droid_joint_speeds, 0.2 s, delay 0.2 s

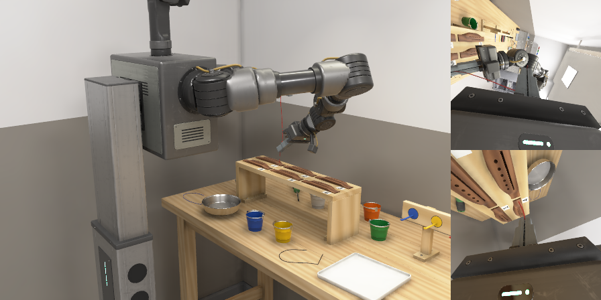R joints 98 27 -122 99 -17 30 82, 493 -29 259, -24 73 -64, -97 -13 21, 1. L joints 84 40 -87 108 -11 14 -7, 553 2 451, 14 -98 -15, 3 -15 99, 0. Torso joints 842. Base. Camera -615 -1332 726, 53 80 -27, 83 -56 -2

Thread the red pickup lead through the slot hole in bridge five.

[-0.10, -0.03, -0.02, -0.07, 0.01, -0.01, -0.07, 0.98, -0.09, -0.11, -0.03, -0.23, 0.04, 0.11, -0.11, 1.00, -0.001, 0.000, 0.000, 0.00]
